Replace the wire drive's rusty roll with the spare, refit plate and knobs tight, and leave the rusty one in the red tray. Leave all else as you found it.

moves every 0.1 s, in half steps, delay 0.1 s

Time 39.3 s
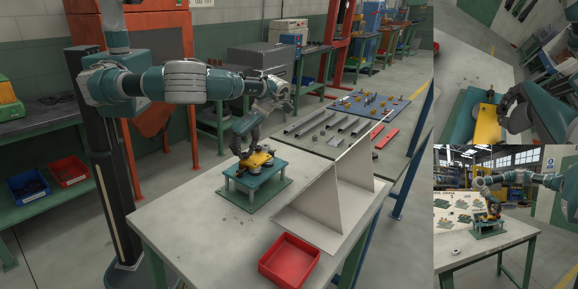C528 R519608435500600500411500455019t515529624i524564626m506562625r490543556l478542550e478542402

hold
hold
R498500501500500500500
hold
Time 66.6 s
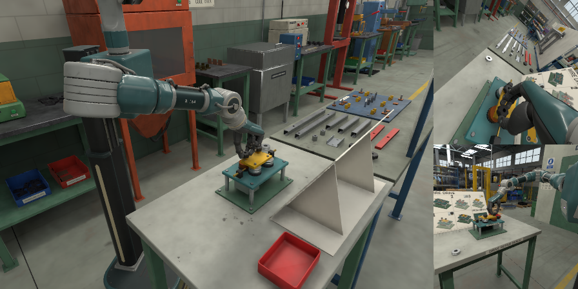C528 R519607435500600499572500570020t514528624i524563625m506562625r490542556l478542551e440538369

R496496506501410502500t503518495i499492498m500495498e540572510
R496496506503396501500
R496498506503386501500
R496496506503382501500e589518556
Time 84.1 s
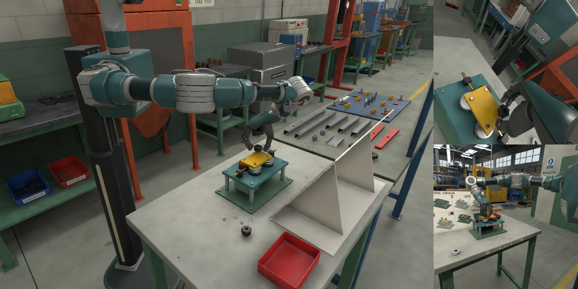C528 R531609447500600500411500545038t515520625i524572626m507572625r490542559l478541553e482550406

R497498503498618501500r500501503l501498503e436490413
R497498503500618500500r500500502l501499503
R497496503500618500500r500500502e426474424
R497498503500614500500
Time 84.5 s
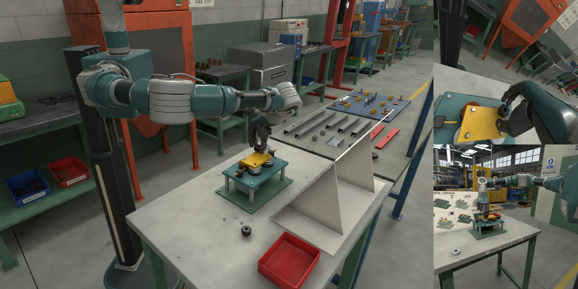C528 R531609447499600499473501596037t515521625i524573626m507573625r490542563l479538558e469548388

R498496505499608498500r500499501l500500501e438450456
R496498506499596498500r500499501
R496498506499582498500e472428497
R496500506500574500500l500501501e491410524
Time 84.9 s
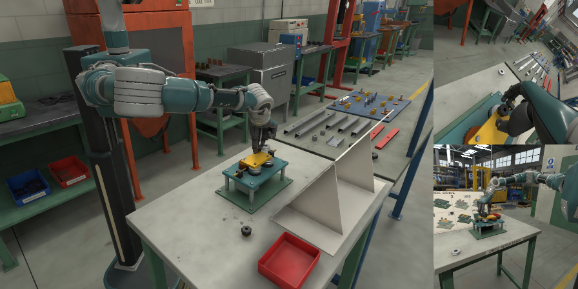C528 R531608446499600500547501588037t515521625i524573626m507573625r490541565l479538559e457539379

R499498507500566500500r500500501e502392548
R498498505500556500500
R497498503500548500500e510418561
R494500501501544502500e506454537
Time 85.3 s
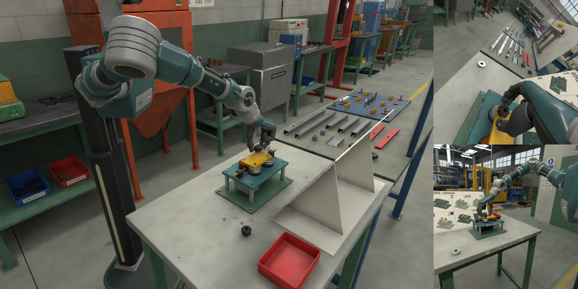C528 R531608447500600500582500557037t515521625i524573626m507573625r490540566l478539560e457518388

R495500502499544503500e505496506
R496502502499552503500e507534481
R501500502498574501500e515556475
R501498502497596499500e532566488
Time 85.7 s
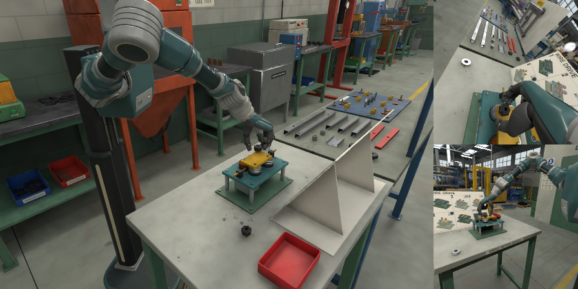C528 R530608447499600500596501528037t515521625i524573626m507573625r490540566l478539560e458515391

R501498502497612499500e550558514
R499500503498618501500
R500500504496618502500
R498498505496618502500e567508584
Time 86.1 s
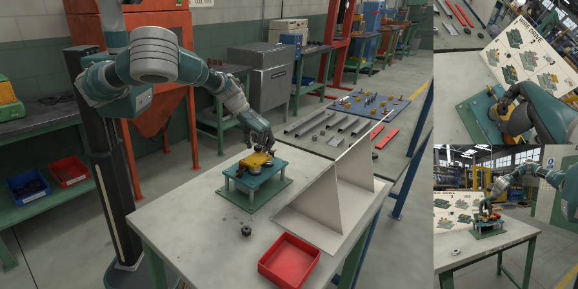C528 R530608446500600501590500456037t515521625i524573626m507573625r490540566l478539560e466526393

R497498503497618503500
R496500502499620503500e551516578
R496500502499620503500e543516575
R499498503496618502500
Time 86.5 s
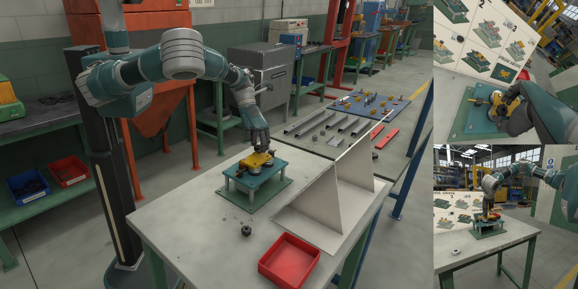C528 R531608447500600501528501404037t515521625i524573626m507573625r490540566l478539560e478528409

R500498504499618503500
R497500503499612503500e525530541
R495502502499590503500e513476562
R495500504498568501500e504438586
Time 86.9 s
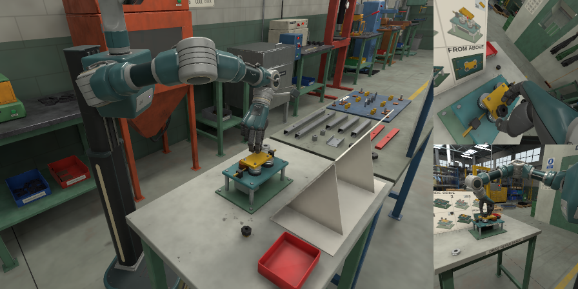C528 R530608447500600501448500415037t515521625i524573626m507573625r490540566l478539560e485534419

R500494504499546498500e499442580
R501494502499524498500
hold
hold
